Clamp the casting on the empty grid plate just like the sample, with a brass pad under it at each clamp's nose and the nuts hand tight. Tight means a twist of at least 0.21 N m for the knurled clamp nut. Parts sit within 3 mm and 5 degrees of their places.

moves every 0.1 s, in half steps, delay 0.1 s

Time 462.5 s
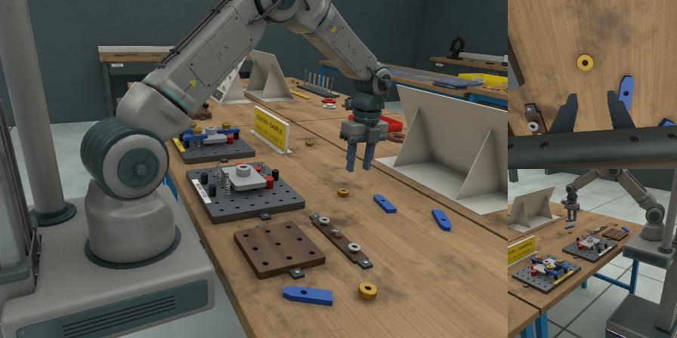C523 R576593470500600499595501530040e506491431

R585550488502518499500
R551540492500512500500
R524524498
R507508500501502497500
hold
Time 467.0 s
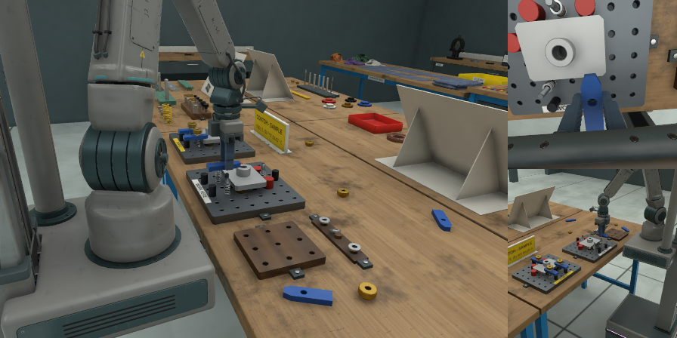C523 R487590466500600500538500407026e455464419

hold
hold
R502510499
R503518501
R503518501
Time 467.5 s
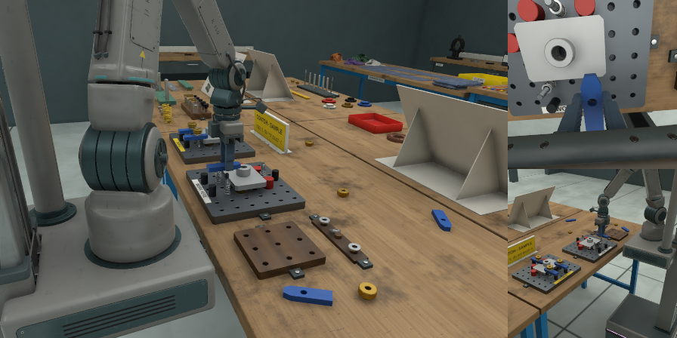C523 R487592466500600500538500407026e455465419

R500512500
R499512498
R500516500
R501526502
R500532500
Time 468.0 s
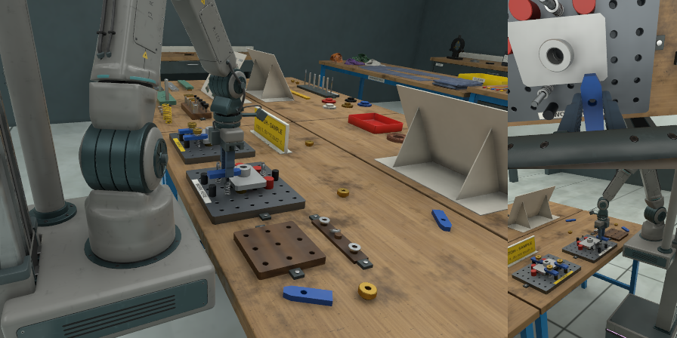C523 R487597466500600500538500408026e456466424

R500528500
R499520498
hold
hold
hold
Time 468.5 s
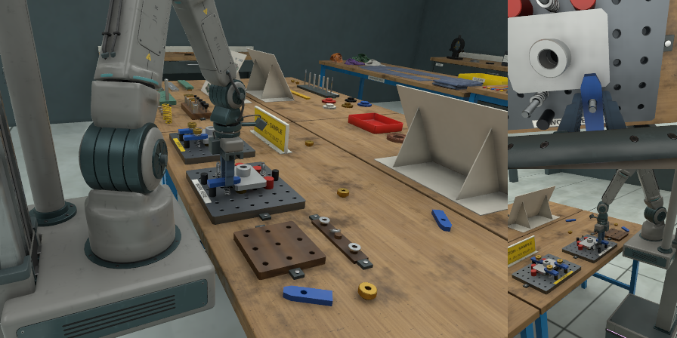C523 R487602466500600500538500408026e457469429

R500502500500500500510
R500502500500500500508
R502500499
R502488499
R500474500
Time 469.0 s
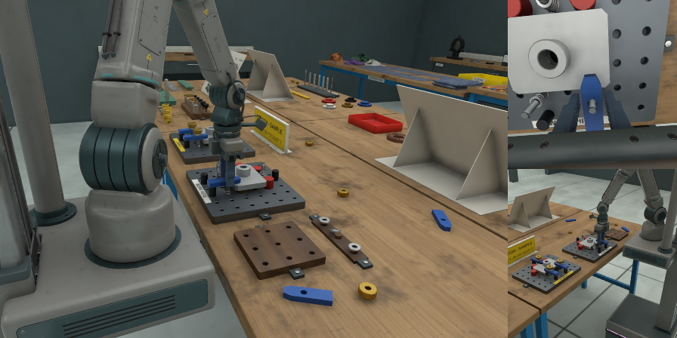C523 R487602466500600500538500408034e457469429

R499452498
R504438495
R518450483500504500500
R534474467500508500500
R558492441500512500500
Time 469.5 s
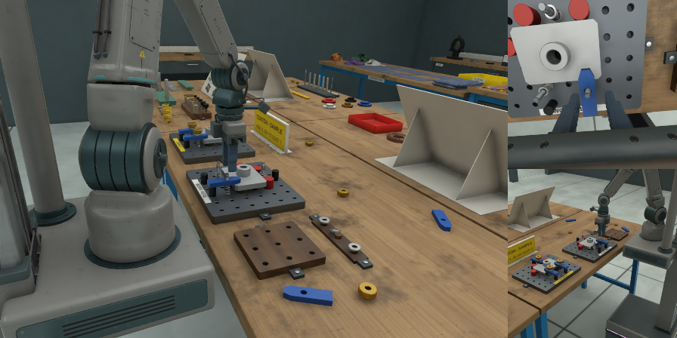C523 R490590464500600500536500407034e455464418

R577498417500516500506
R584500401500520500500
R584500397498522501500
R577500393498522501500
R570500388500522500500e520500482
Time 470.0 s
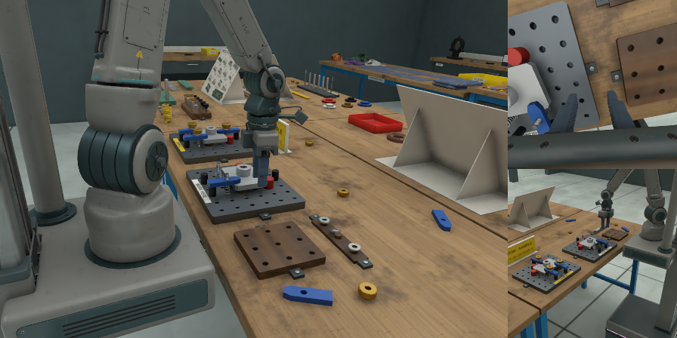C523 R510590441500600500521500402040e462463411

R560500383499522498500
R551500381499522498500
R542500377499522498500
R533504373499520498500
R524514369497520499500
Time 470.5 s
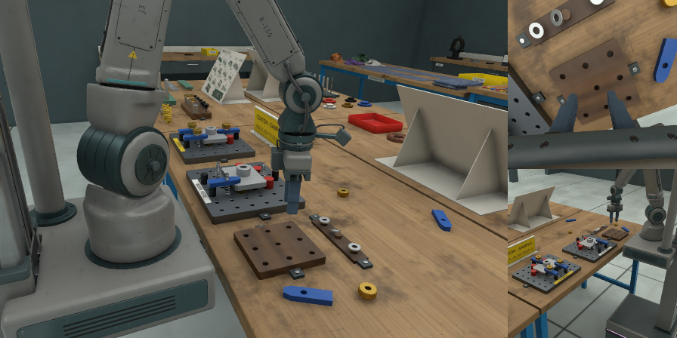C523 R523590409500600501501501400040e467462404

R518528370498522501500
R513546382498520501500
R509558403499516498500
R504548435499510498500
R503530466
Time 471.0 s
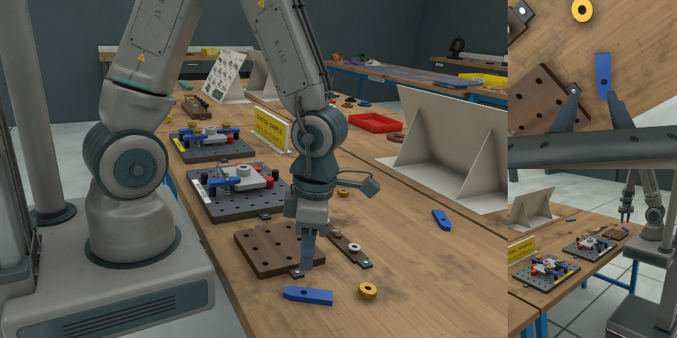C523 R527600379500600501484501401040e483466402

R502512487
hold
hold
hold
R497522499
R496544498498500501500
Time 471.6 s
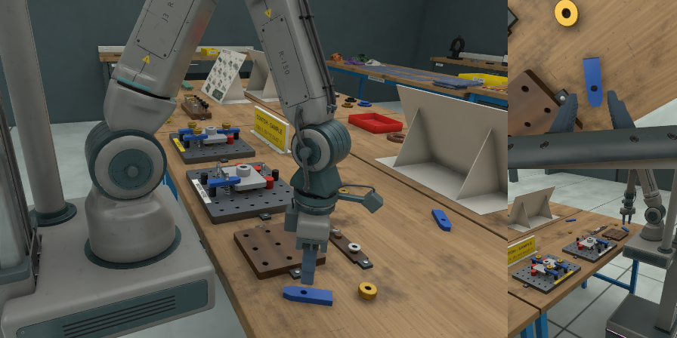C523 R527603377500600500483500401040e488468401

R498550497498498501500
R499544498
R496532498
R497522499
hold
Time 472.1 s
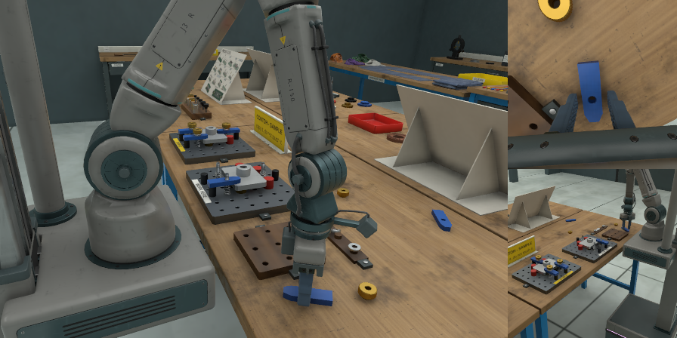C523 R526614376500600500484500401040e499474398

R500504500500500500460
R500500500
hold
hold
R500498500
R500488500
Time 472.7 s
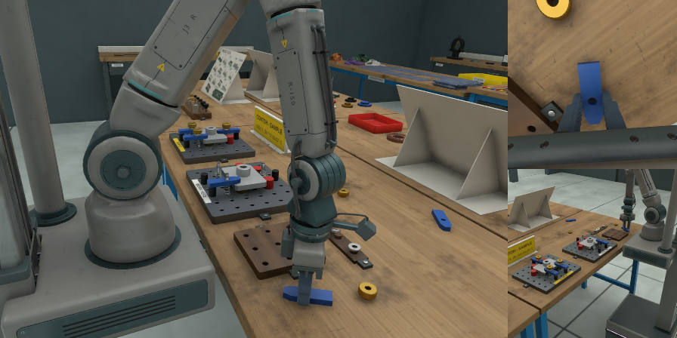C523 R526615376500600500484500401026e500474397

R501472502
R500442507500498500500
R499416519
R498406549500494500500
R496414581500488500500
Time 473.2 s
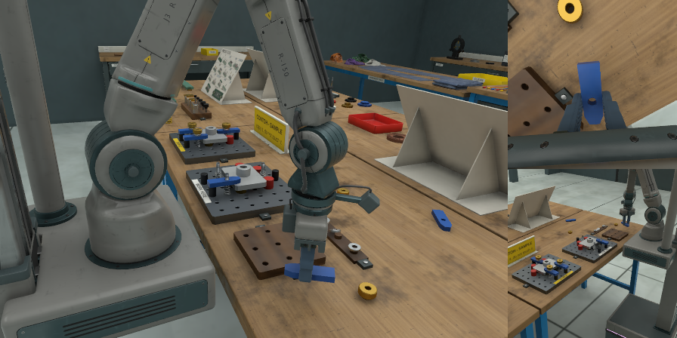C523 R526601379500600500486500401026e488468401

R495442611500484500500
R495470628500482500500e452490521
R494490637501482502500e475500537
R490498639501480502500
R487500639502480499500
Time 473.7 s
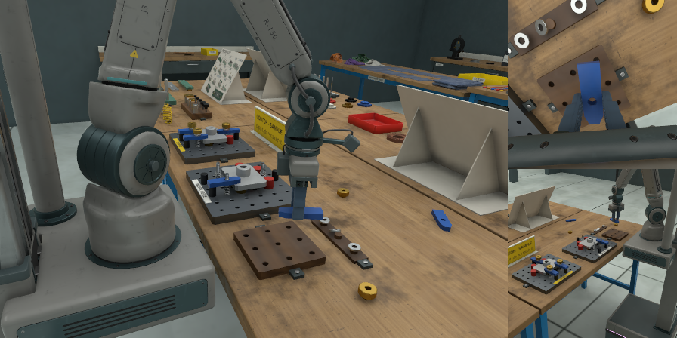C523 R525590410500600499501499400026e469463406

R485500638502480499500
R482500637501482502500
R478500639501482502500
R476500638503480501500
R473500638502480499500
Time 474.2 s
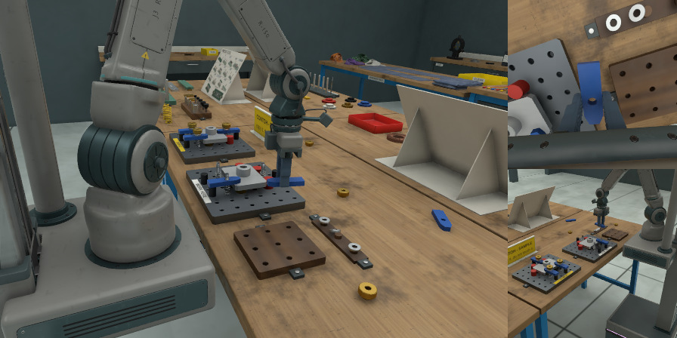C523 R520590446500600499518499402026e467466419

R472500636502480499500e485526566
R472502636503482501500e483530567
R473500622501484502500
R476500599500486500500
R484500565502490499500
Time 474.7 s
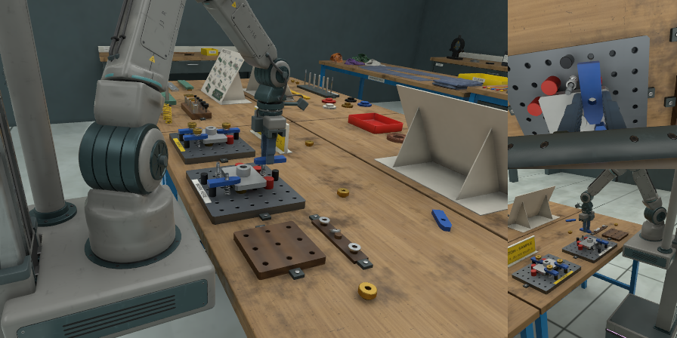C523 R513591480500600499534499406026e463473436

R492500534503494501500
R500498512
R501498502
hold
hold
R501508497
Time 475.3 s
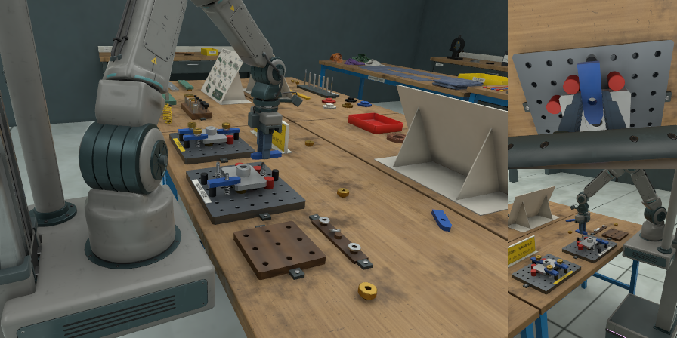C523 R511591487500600500538500407026e462476440

R501516495501502497500
R500516496
R499510498
R500512500
R502516499
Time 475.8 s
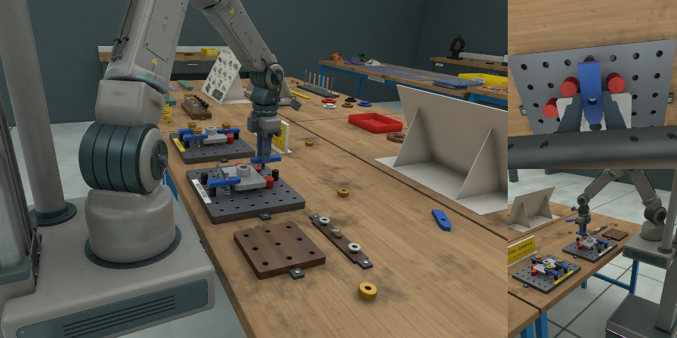C523 R511594486501600500537500407026e462476441

R502526499
R500532500
R500528500
R500518500
R499508498
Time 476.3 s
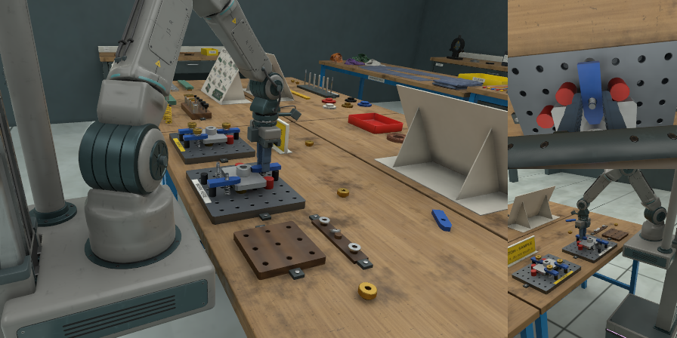C523 R511601487501600500537500407026e464479445

hold
hold
R500502500500500500510
R500502500500500500508
hold
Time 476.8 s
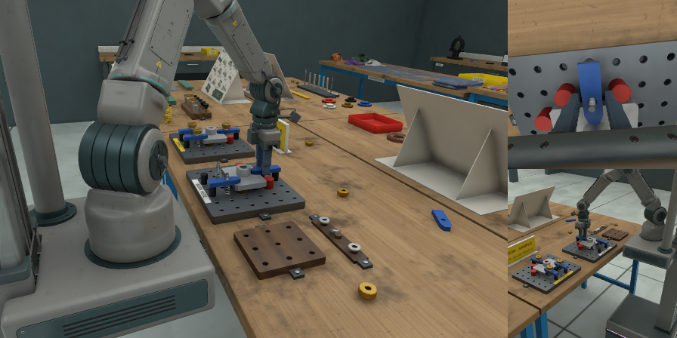C523 R511602486500600500537500407036e465480445

hold
R500492500
R500482500
R502460499
R502434499
R512430493500496500500
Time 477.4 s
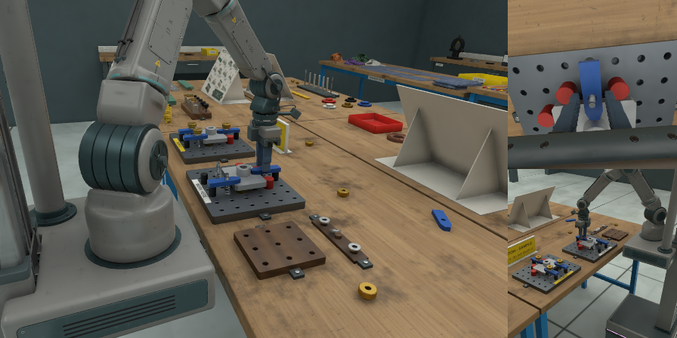C523 R511596486501600500537500407034e463476441

R535448485500490500500
R566474474501482497500
R595490464502476496500
R615496455502470496500
R626500451501468495500
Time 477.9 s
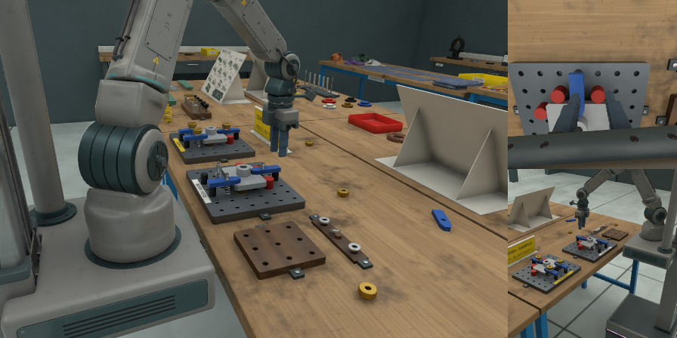C523 R524587482502600501548500412034e468474436

R628500450503466494506e568518493
R626500451504466495500
R628500450504466495500
R630500449504466495500
R628498450506466494500
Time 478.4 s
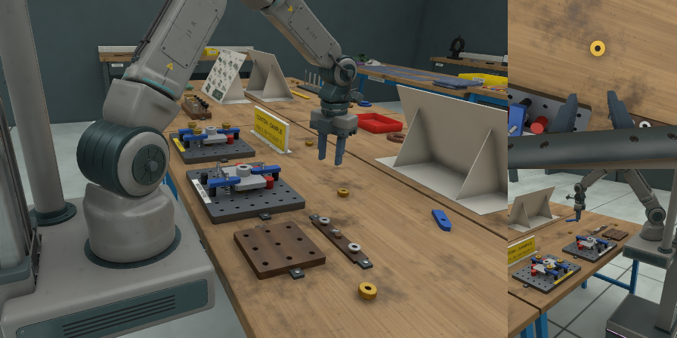C523 R557587468505600505572500431040e487480434

R625498449506468494500
R628500450506468494500
R628502450505466497500
R628512450505466497500
R628530450505466497500
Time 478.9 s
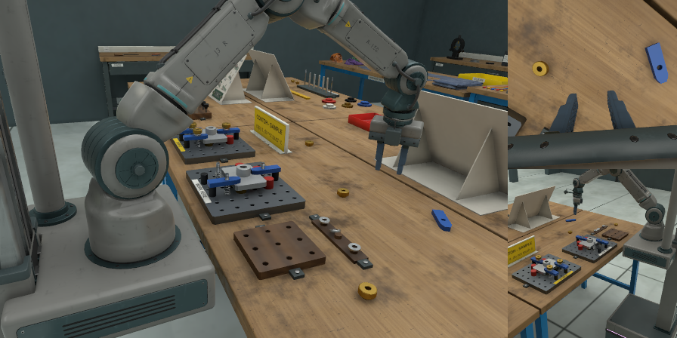C523 R591587455505599511590500456040e511491426

R618552453505470497500
R605568458505474497500
R577562470505480497500
R544542484503488498500
R518520495
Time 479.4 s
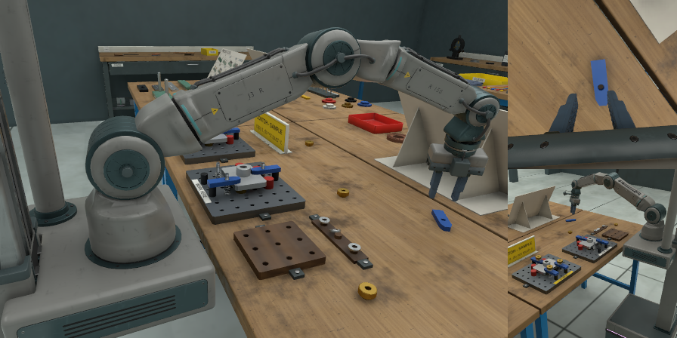C523 R619600443503599516598501481040e534519416

R504506500501498497500
hold
hold
R501500502
hold
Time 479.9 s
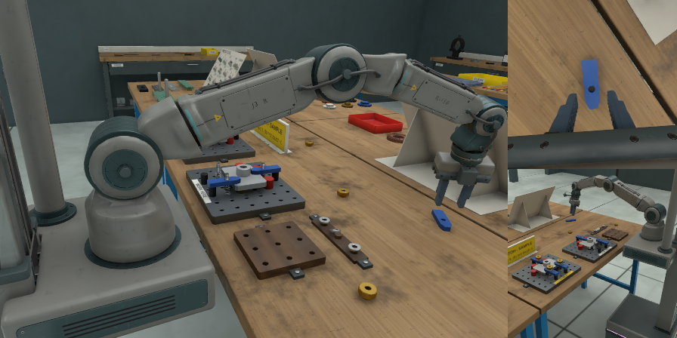C523 R622602443503598517599499483040e536523415

hold
R498522501
R499546503
R498556504499502503500
R499548503
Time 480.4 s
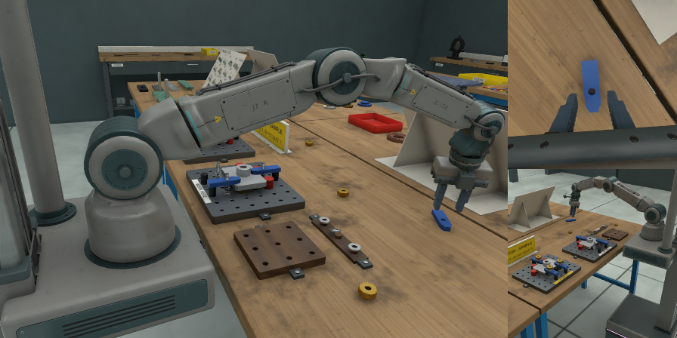C523 R622607443503598517599500483040e537525415

R499534503
R501524502
hold
R500504500500500500460
hold
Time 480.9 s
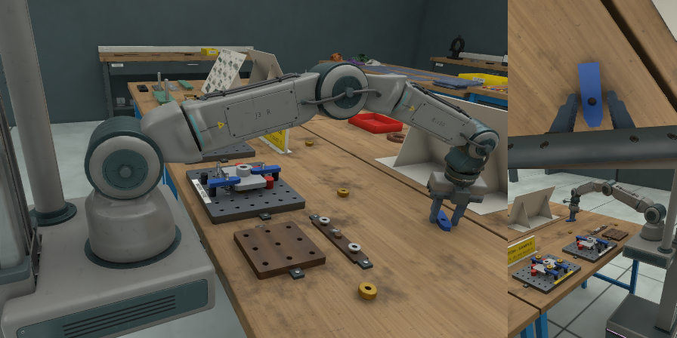C523 R622615444503599517598500482040e538530416

hold
hold
R500498500
R500488500
R500472500e492486507
R497440499
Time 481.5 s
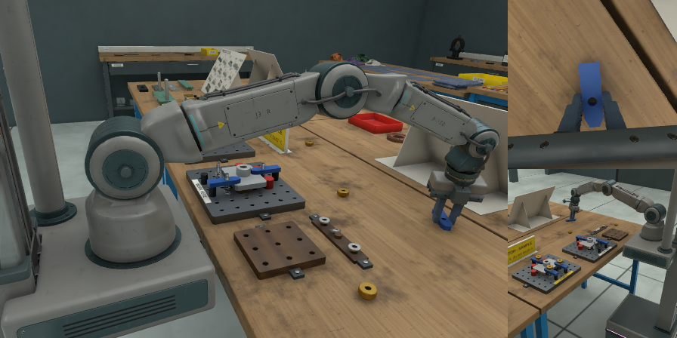C523 R622614444502599517598501482026e538530416

R492414502500496500500
R474402508500488500500
R449412515500478500500
R415436525500464500500
R389464531500452500500
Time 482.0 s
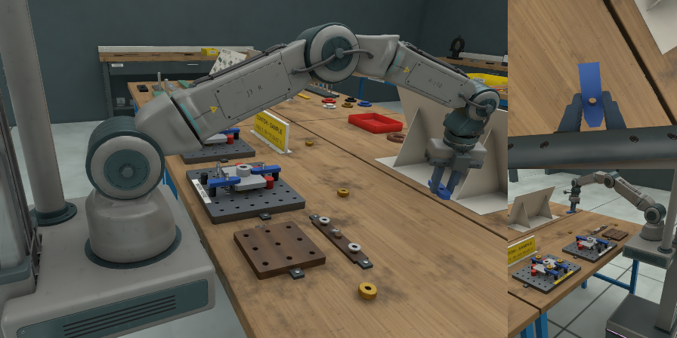C523 R614593446501599517600500494026e532515417

R373486536500446500500
R370494538500444500500
R368498539498444501500
R368498539499444503500
R367498537501442502500e440448504
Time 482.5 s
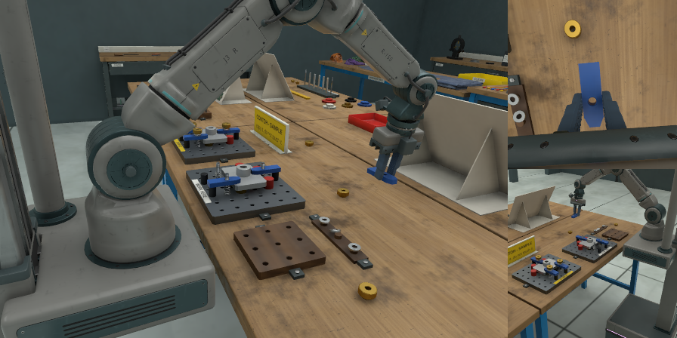C523 R581590456493599515591500542026e515491417

R367498537501442502500
R367498537500444500500
R370498538500444500500
R370498538500444500500
R370500538498444501500
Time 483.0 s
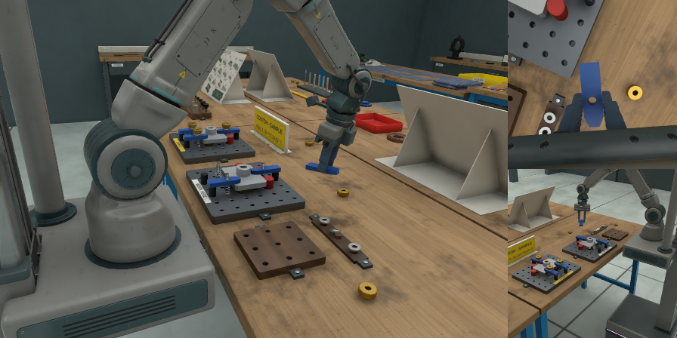C523 R546590465486599510558500582026e499479418

R370500538498444501500
R369498536499444503500
R369498536501444502500
R370498538501444502500
R370498538501444502500
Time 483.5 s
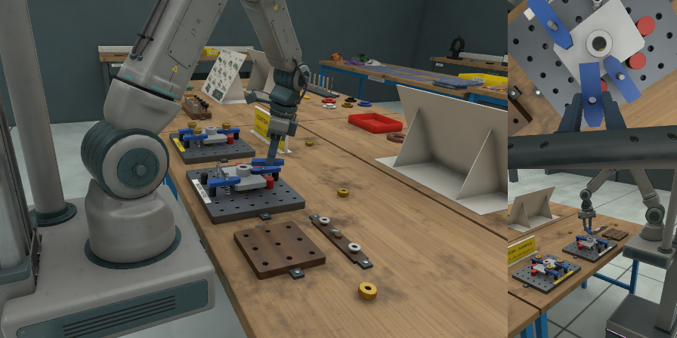C523 R511590475483599501509500600026e487473420

R373498536500444500500
R384498532500450500500e463496524
R405498527500458500500e469498522
R438498517501474502500e481500515
R468498509501486502500
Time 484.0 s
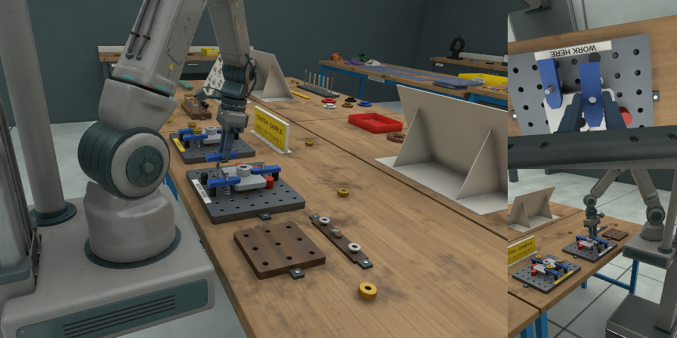C523 R482590484484599494465501594026e477471425

R489498504
hold
hold
hold
R499504498497500506500
R499510498495502512500
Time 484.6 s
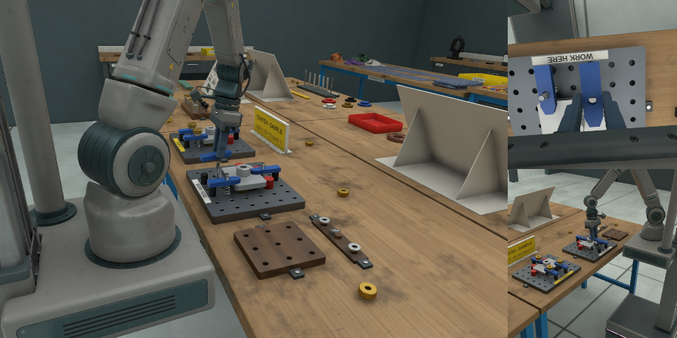C523 R479590485484598493462500593026e476471426

R502514499497502511500
R502512499497500506500
R499506498498500504500
R500506500
R500510500
